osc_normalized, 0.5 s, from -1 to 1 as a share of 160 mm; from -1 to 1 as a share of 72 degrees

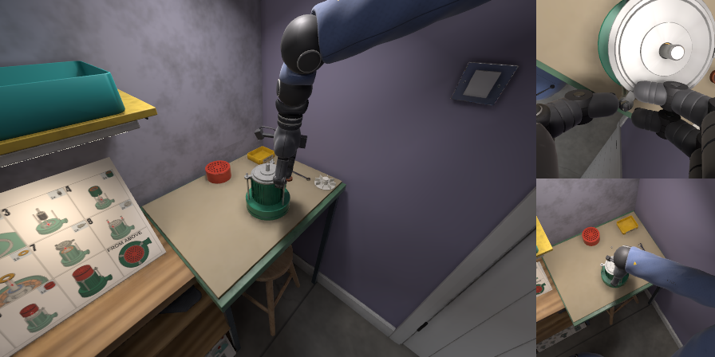R 632 -131 161, 7 5 -100, 93 -37 4, 13, tips 0 -18 159, 15 17 160, -15 17 160. Base. Head -8 36. Camera 142 -17 536, 80 -12 -59, -15 -99 0

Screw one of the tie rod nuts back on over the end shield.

[0.001, 0.001, 0.003, 0.001, -0.003, 0.016, 0.97, 0.000, 0.032, 0.000, 0.000, -0.031, 0.004, 0.000, -0.036, -0.001, 0.000, 0.000, 0.000, 0.000, 0.000]
